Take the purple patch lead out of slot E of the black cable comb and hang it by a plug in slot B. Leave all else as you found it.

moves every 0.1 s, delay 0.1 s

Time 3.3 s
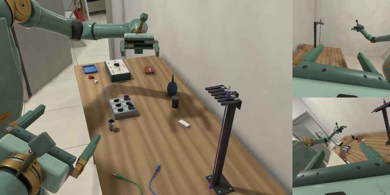C532 R463580354526507596588539473110e382599318 L495590468507507401400496492110e422593541

hold
B501499502
B505496507
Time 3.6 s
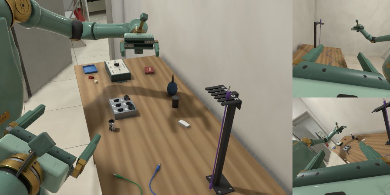C532 R463580354526507596588539473110e382599318 L495590468508507401400496492110e421593541

R500500500 B509492514
L501500499 B513489520
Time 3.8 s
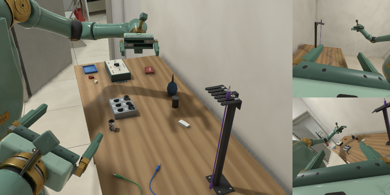C532 R464580354525507597589539474110e384599318 L496590469509507401400496491110e421593541

B518486526
B521483531
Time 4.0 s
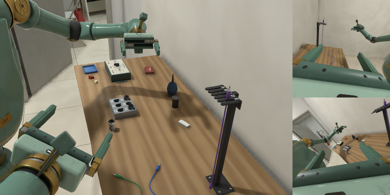C532 R471580354520507598590539479110e393600314 L497590471513507401401496486110e419593539

B523481536
B526480539
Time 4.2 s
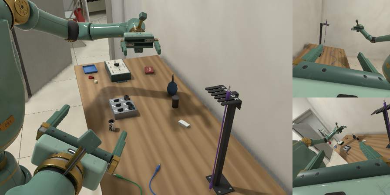C532 R477580355517507598590539482110e397600312 L498590472517507402402496482110e417593538

B527479539
B527479540
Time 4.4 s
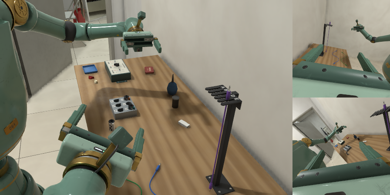C532 R485580356510507599591539488110e408599309 L499590475523507403403496476110e415593535

B526479539
R499499500 B524480536
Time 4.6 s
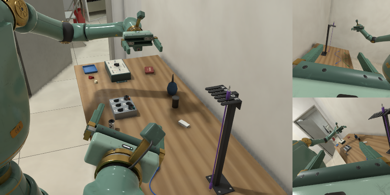C532 R493580358504507600592539493110e420599306 L500590477529507405405496470110e412593532

B522482533
B519485529
